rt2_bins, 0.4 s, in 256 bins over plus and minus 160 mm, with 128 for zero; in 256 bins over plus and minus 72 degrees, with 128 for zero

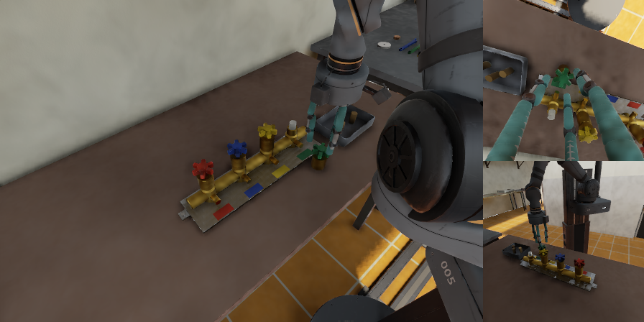R 219 -400 100, 0 0 -100, -24 97 0, 58. Base. Camera 364 92 552, 10 -67 -74, -99 -9 -6

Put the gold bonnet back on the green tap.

0 129 128 84 128 128 128 139 128 128 128
